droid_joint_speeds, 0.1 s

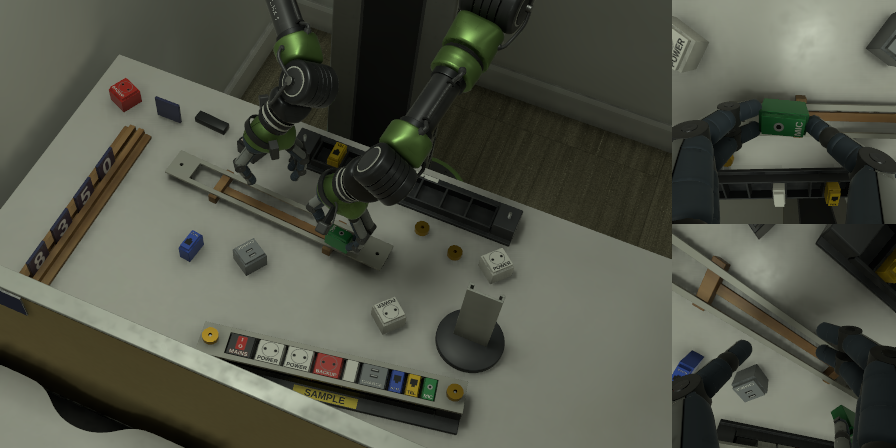R joints -36 -11 87 -39 -81 -78, 350 -106 97, -1 3 -100, -53 85 3, 60, tips 0 -39 146, 12 38 146, -12 38 147. L joints -16 3 72 41 -77 82, 434 46 99, 1 0 -100, -23 -97 0, 40, tips 0 28 145, 12 -29 147, -12 -29 147. Torso joints 825. Base. Camera 1329 262 1543, -53 -13 -84, -30 95 4

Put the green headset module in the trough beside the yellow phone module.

[0.94, 0.24, -0.24, 0.43, 1.30, -1.91, 0.52, 0.000, 0.000, 0.000, 0.000, 0.000, 0.000, 0.000, 0.000, 0.000, -0.68, -0.18, 0.19, -0.26, -0.67, -0.81, 0.80, 0.000, 0.000, 0.000, 0.000, 0.000, 0.000, 0.000, 0.000, 0.000, 0.000, 0.000, 0.000, 0.00]
